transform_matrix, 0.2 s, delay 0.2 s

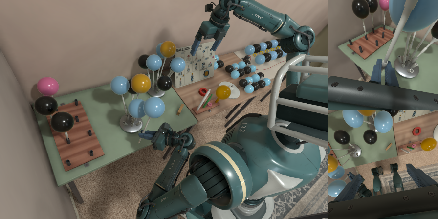R 477 -54 468, 0 0 -100, 0 -100 0, 110. L 361 247 154, 69 55 -46, 54 -82 -17, 10. Base. Camera 43 534 908, 41 -47 -78, -51 -83 23
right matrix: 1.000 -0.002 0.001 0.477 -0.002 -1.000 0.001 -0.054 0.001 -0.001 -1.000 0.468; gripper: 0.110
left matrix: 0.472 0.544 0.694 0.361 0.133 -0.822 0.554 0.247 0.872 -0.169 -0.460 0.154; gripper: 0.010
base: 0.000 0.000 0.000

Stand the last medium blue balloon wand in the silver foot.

right matrix: 1.000 -0.002 0.001 0.477 -0.002 -1.000 0.001 -0.054 0.001 -0.001 -1.000 0.469
left matrix: 0.496 0.386 0.778 0.413 0.015 -0.899 0.437 0.167 0.868 -0.205 -0.452 0.149; gripper: 0.006
